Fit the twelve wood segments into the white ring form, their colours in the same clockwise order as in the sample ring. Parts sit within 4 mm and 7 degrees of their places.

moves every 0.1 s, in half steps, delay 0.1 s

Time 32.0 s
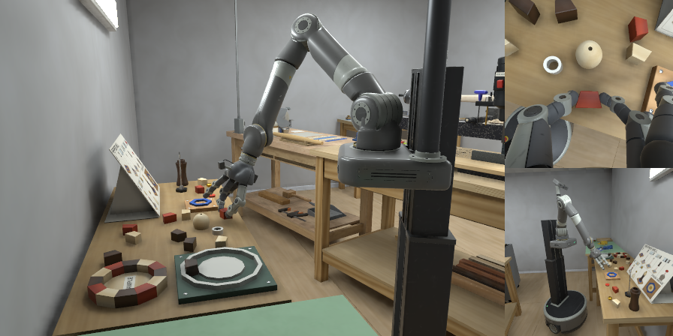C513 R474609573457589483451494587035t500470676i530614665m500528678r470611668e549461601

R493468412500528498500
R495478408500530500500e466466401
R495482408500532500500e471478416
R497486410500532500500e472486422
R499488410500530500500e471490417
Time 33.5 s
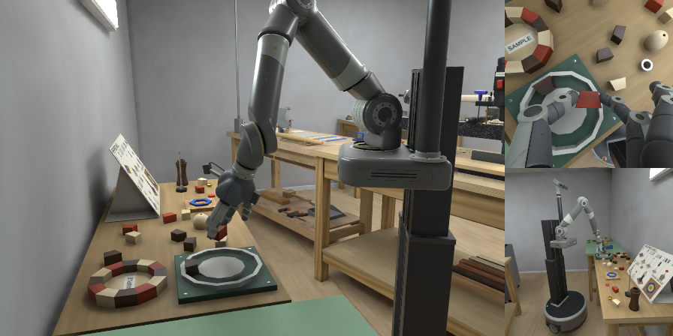C513 R475597495461589525543494590035t500470676i530609668m500528678r470610668e527455530

R536508400500536498500
R545512413500532500500
R551516430500526500500
R544518457500516500500
R528516483498508500500
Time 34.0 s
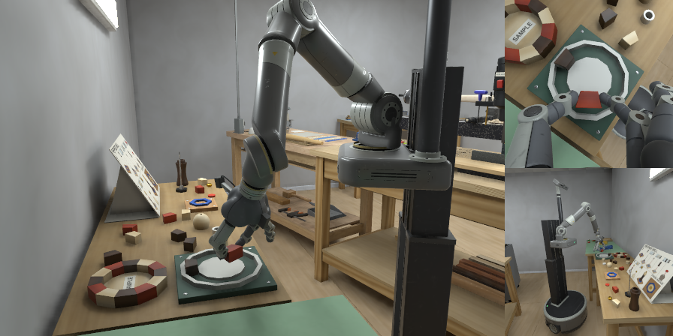C513 R487600470472589536570494571035t500470676i530609668m500528678r470610668e525465508

R514512499
hold
hold
R500504498500498500500
R500512496500496500500
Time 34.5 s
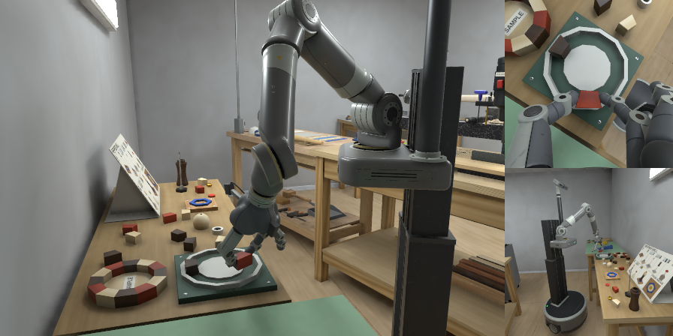C513 R491602467473589537573494569035t500470676i530609668m500528678r470610668e526467505

R500516498
R498514500
R500514500
R500514500
R500514500
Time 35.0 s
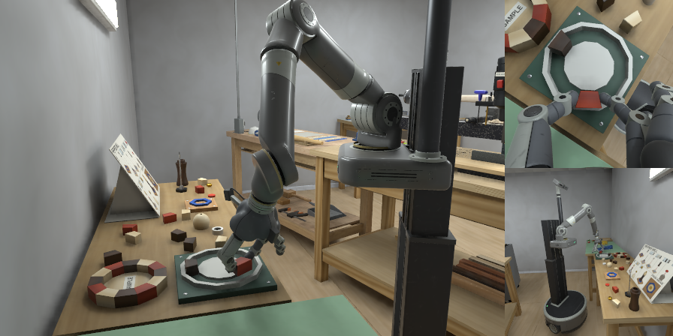C513 R491607467472589536571494570035t500470676i530609668m500528678r470610668e524470503

R500516502
R500518502
R502516500
hold
hold
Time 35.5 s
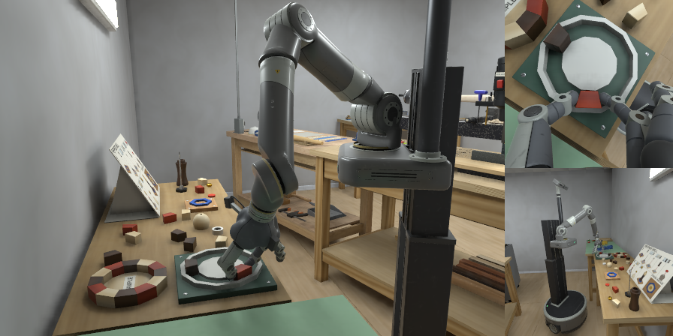C513 R491611467472589536571494570035t500470676i530609668m500528678r470610668e523472502

hold
R500500500
Rt500503500m500495499
Rt500501500m500498500
R500498500t500499500m500501500
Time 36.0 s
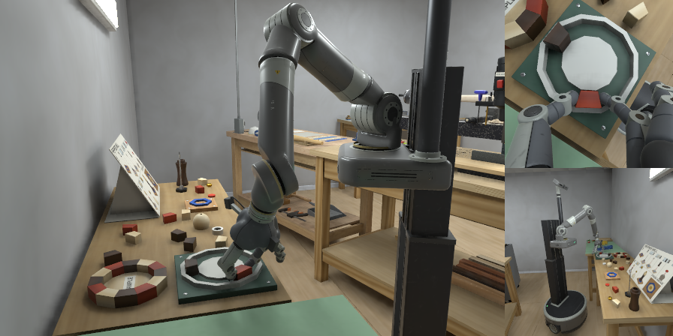C513 R491611467472589536571494570035t500469676i530609668m500528678r470610668e523472502

Rt500498500m500502500
R500496500t500496500m500503500
Rt500495500m500504500
R500494502t500493500i500507495m500508500r500507495
R498486504i500510493r500511492e499494512
